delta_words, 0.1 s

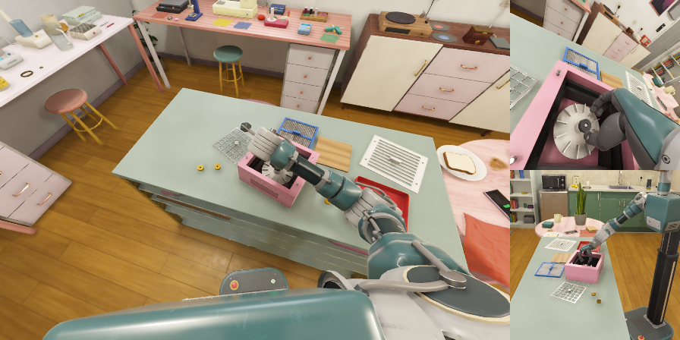R 90 569 395, -1 100 1, 74 0 67, 38, tips 15 20 124, 24 73 126, 6 73 125, -10 41 65, -22 39 59. Base. Head -5 58. Camera 666, 0 85 53, 100 0 0

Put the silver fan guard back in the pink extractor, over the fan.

R left 5 up 24 away 5 ccw 1 open 1t500500500i500500500m500500500r500499501l500500500 B500500500 E501499
